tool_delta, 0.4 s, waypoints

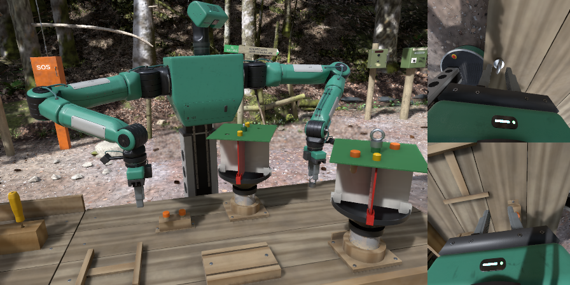R -253 436 832, 0 100 0, -17 0 99, 41. L 414 533 1180, 0 100 0, 17 0 -98, 32. Base. Camera 1368, -1 29 96, 100 4 0

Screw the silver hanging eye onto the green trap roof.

R500500500 L501500524500500513500 B500500500
